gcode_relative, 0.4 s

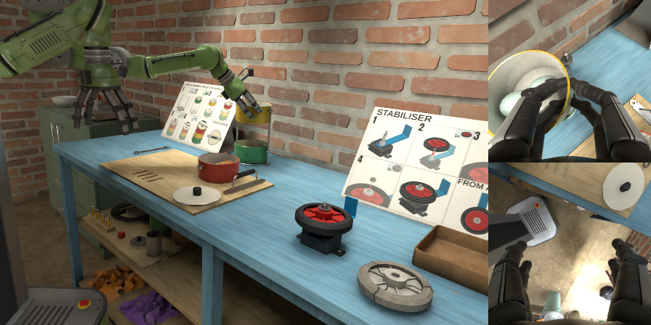R 368 -122 219, 2 4 -100, 93 -38 1, 126, tips 18 -74 147, 18 74 147, -18 74 147, -18 -74 147. L 760 281 204, 66 18 -73, 11 -98 -15, 0, tips 18 4 145, 18 -8 146, -18 -5 145, -18 7 145. Base. Camera 687 -965 396, 3 95 -29, 100 -2 4

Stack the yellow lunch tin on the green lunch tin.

T2 G91 G1 X-0.5 Y-0.3 Z-51.2 A0.1 B0.1 C-0.5 S0.0
